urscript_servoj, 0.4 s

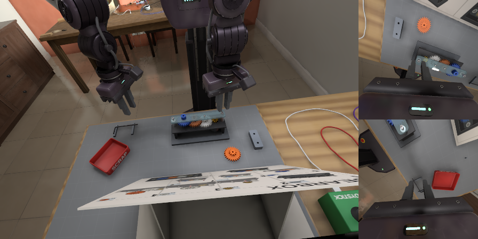R joints 113 55 -118 113 -77 9 74, 439 -255 152, 0 0 -100, 95 -31 0, 24. L joints 113 16 -119 104 -63 16 -165, 442 42 132, 0 0 -100, 32 -95 0, 14. Torso joints 730. Base. Camera 831 -26 523, -66 -13 -74, -4 99 -14
servoj([1.9784, 0.9653, -2.0547, 1.9787, -1.3446, 0.1485, 1.2890]) # right
rq_move(199) # right
servoj([1.9660, 0.2804, -2.0855, 1.8121, -1.0952, 0.2746, -2.8876]) # left
rq_move(222) # left
set_torso([0.730])
set_base([0.000, 0.000, 0.0000])

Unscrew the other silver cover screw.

servoj([1.9786, 0.9660, -2.0546, 1.9798, -1.3447, 0.1483, 1.2895]) # right
servoj([1.9262, 0.2670, -2.1072, 1.7960, -1.0700, 0.2380, -2.8904]) # left
set_base([0.000, 0.000, -0.0001])
